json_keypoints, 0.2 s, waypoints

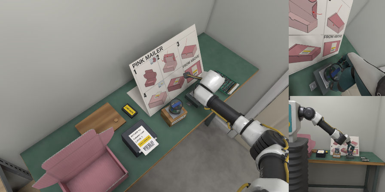R 373 -657 912, 0 0 -100, 46 -89 0, 42, tips 14 7 124, 15 85 125, 6 43 68, -10 42 58, -22 41 54. Base. Camera 163 -41 1738, 38 -39 -84, -70 -71 1
{"arm": {"points": [372.7, -657.3, 1031.6, 358.6, -629.7, 911.6, 386.9, -685.0, 911.7], "thumb": [14.4, 7.2, 124.3], "index": [14.6, 85.5, 125.5], "middle": [6.2, 43.2, 67.5], "ring": [-9.9, 41.9, 58.4], "little": [-22.1, 40.5, 54.0]}, "base": [0.0, 0.0, 0.000]}

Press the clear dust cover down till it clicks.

{"arm": {"points": [373.4, -657.4, 1039.8, 358.3, -629.4, 919.9, 386.8, -685.1, 919.6], "thumb": [14.3, 7.1, 124.3], "index": [14.7, 85.7, 125.5], "middle": [6.2, 43.2, 73.5], "ring": [-9.9, 39.9, 64.4], "little": [-20.9, 38.2, 56.2]}, "base": [0.2, 0.6, 0.000]}
